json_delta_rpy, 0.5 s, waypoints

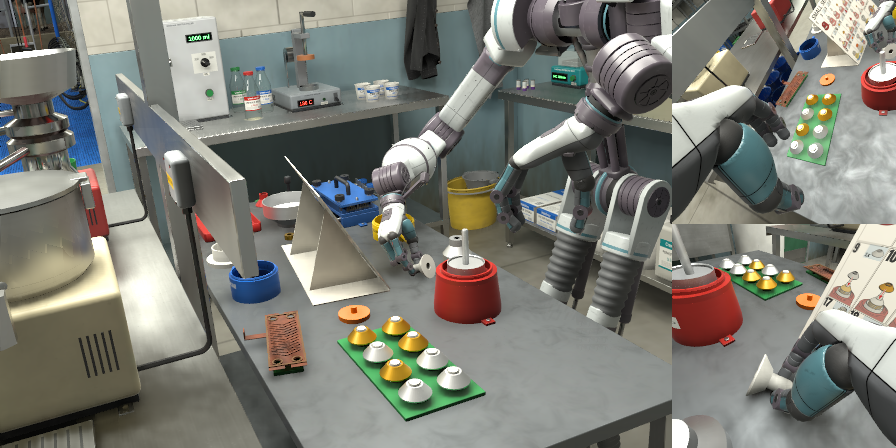R 509 -54 20, -24 43 -87, 87 49 0, 5, tips 23 40 153, 25 76 155, 9 55 83. L 603 555 341, 0 1 -100, -64 77 1, 69, tips 21 -13 153, 34 -103 154, 9 -103 154. Base. Camera 1266 1349 716, -35 -88 -34, -91 40 -9

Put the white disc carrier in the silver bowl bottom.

{"right": {"position": {"x": -0.6, "y": 1.3, "z": 41.9}, "rotation": {"roll": 0.5, "pitch": 0.4, "yaw": 0.0}, "grip": 0.00, "thumb": {"thumb_x": 1.4, "thumb_y": 8.1, "thumb_z": -2.1}, "index": {"index_x": 0.6, "index_y": -8.9, "index_z": -2.0}, "middle": {"middle_x": 0.0, "middle_y": 1.0, "middle_z": -4.5}}, "left": {"position": {"x": 0.4, "y": 0.2, "z": -0.2}, "rotation": {"roll": 0.0, "pitch": -0.1, "yaw": -0.3}, "thumb": {"thumb_x": 0.1, "thumb_y": 0.3, "thumb_z": 0.0}, "index": {"index_x": 0.0, "index_y": 0.6, "index_z": 0.0}, "middle": {"middle_x": 0.0, "middle_y": -0.2, "middle_z": 0.0}}, "base": {"forward": -0.5, "left": -0.4, "turn_left": 0.0}}
